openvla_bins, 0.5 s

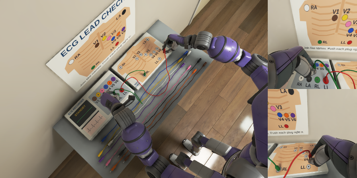R 172 -217 1021, -46 47 75, -46 -85 25, 1, tips 13 34 125, 16 56 126, 7 45 63, -10 44 56. L -103 24 935, 14 -24 96, 94 33 -5, 0, tips 14 -35 124, 16 -57 125, 7 -45 63, -10 -43 56. Base. Camera 1054, -1 -29 -96

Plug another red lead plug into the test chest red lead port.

120 140 164 123 122 131 0 128 128 128 128 128 128 128 128 128 128 128 128 132 131 167 136 133 126 0 128 129 129 128 127 129 128 128 128 128 128 128 128 128 128
